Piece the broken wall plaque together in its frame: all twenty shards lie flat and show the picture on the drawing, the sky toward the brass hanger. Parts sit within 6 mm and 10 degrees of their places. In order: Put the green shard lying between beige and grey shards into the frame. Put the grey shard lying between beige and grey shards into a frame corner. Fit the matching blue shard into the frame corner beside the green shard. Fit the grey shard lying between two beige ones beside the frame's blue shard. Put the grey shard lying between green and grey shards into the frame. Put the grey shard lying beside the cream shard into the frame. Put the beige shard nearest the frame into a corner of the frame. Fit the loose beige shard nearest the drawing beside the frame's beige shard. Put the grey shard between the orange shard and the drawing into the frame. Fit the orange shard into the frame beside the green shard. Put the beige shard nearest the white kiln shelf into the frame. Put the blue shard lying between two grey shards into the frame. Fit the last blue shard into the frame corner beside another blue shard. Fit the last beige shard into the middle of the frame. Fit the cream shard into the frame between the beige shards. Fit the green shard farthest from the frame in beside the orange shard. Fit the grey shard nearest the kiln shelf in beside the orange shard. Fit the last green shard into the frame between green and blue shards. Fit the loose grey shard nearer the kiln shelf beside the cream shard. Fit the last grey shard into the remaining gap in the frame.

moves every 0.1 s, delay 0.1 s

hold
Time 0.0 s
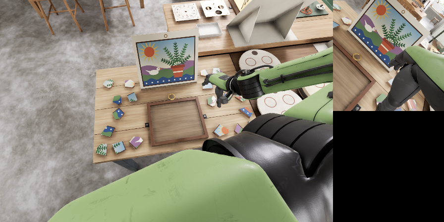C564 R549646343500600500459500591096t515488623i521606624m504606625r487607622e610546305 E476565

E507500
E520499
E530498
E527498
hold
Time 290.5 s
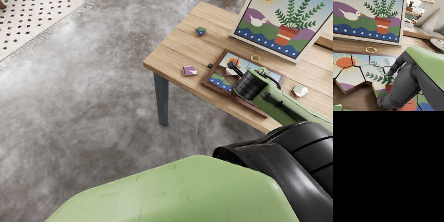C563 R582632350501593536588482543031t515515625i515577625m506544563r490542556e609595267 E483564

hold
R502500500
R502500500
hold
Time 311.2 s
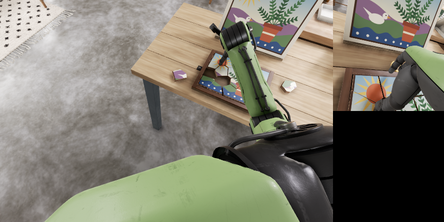C563 R567630379493599514582498558045t515506624i515588626m506544574r490540566e577612294 E483564

B505500478
R501501499 B509500462
B512499449
R501500500 B515499439
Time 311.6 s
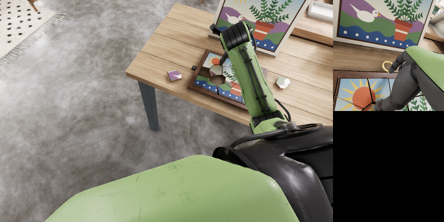C563 R568630378493599514582498558045t515506624i515588626m506544574r490540566e578612294 E483564

R500500500500500500500 B517499433
R500500500 B518499430
B517499430
B515499434
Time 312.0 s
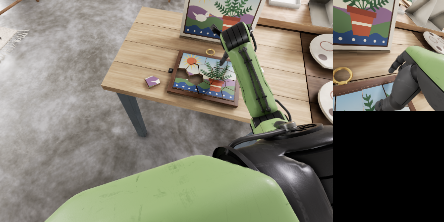C563 R568630378494599514582497557045t515506624i515588626m506544574r490540566e578612294 E483564

B513499442
B511499453
B507500467
B503500482
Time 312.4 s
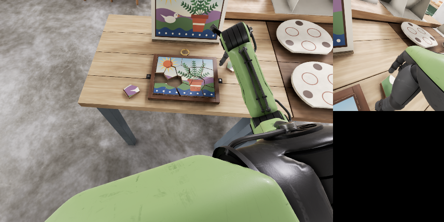C563 R568630378493599514582498558045t515506624i515588626m506544574r490540566e578612293 E483564

R499499500
hold
hold
hold
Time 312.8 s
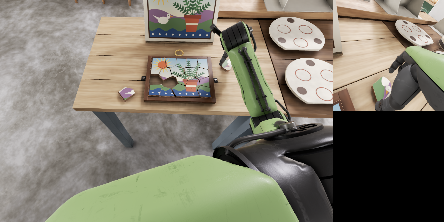C563 R567630379493599514582498558045t515506624i515588626m506544574r490540566e577612294 E483564

hold
hold
hold
hold
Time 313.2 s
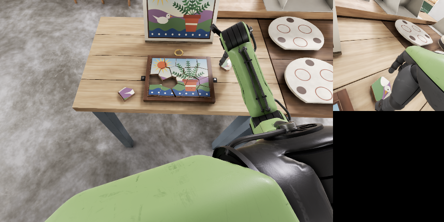C563 R568630379493599514582498558045t515506624i515588626m506544574r490540566e577612294 E483564

R501505500
R503511499
R504515499
R503516499499500500500t500504500i500497500
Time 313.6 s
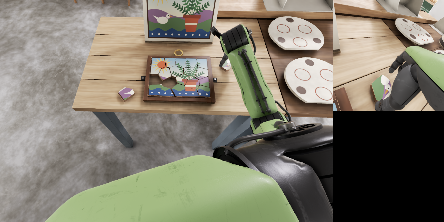C563 R568633378493599513582498558045t515506624i515588626m506544574r490540566e578612293 E483564

R502513500i500496500
R500509500t500504500i500496500
R500505500t500504500i500496500
R500502500500500500500t500504500i500496500
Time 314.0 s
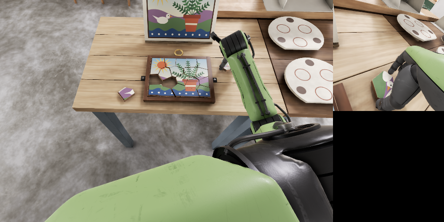C563 R569638378493599513582499558039t515509624i515584626m506544574r490540566e578613291 E483564

R500500500i500495500
Rt500499500i500499500
Rt500504500i500496500m500500499
Rt501509499i501492499m500500497r500500497
Rt501512499i501489499
Rm500500497r500500497
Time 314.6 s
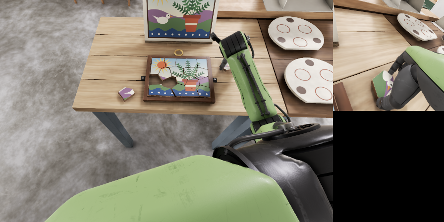C563 R569638378493599512582499558035t515512624i515581625m506544572r490540564e578613291 E483564

Rt500513499i501488499m500500497r500500497
R500494500m500500497
R500489500501500499500m500500497r500500497
R500488500504497498500t501512499m500500497r500501497
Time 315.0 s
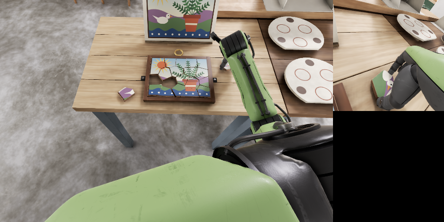C563 R569636378493599513582498558035t515513624i515581625m507544569r490540561e578613291 E483564

R500491499508492497500
R501492497512487495500m500500497r500501498
R501491496515483494500
R498489495517478493500m500500497r500501498
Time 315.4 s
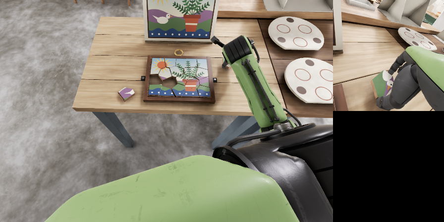C563 R570632378496597525573486567035t515513624i515580625m507544565r490541558e583612286 E483564

R496487494516474492500
R493487492514471491500
R490489491511469491500m500501499r500501499
R488492490508468491500
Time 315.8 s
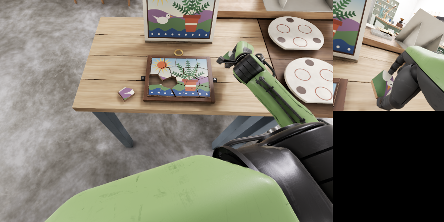C563 R567626376494589545535460585035t515512624i515580625m507544563r490542556e605598272 E483564

R487495489504468491500
R486498487501467492500
R486500487498467492500
R487502486495467491500
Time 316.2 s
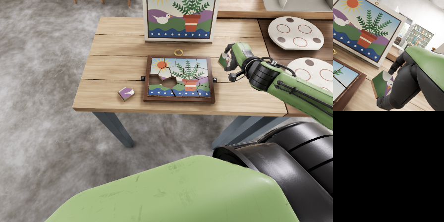C563 R562625371485589544493455589035t515512624i515580625m507545562r490543555e616580273 E483564

R488503485493469491500
R488503484490469491500
R488503483489469491500
R488503482487470490500
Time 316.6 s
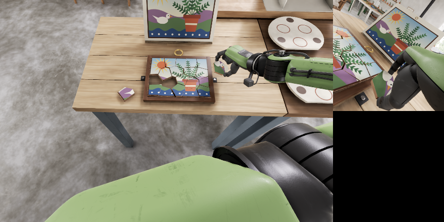C563 R556627364481595526449468580035t515512624i515580625m507545562r490543555e620553284 E483564

R488502481486471490500
R488501481485472490500
R488501481486474490500
R489501483487479492500
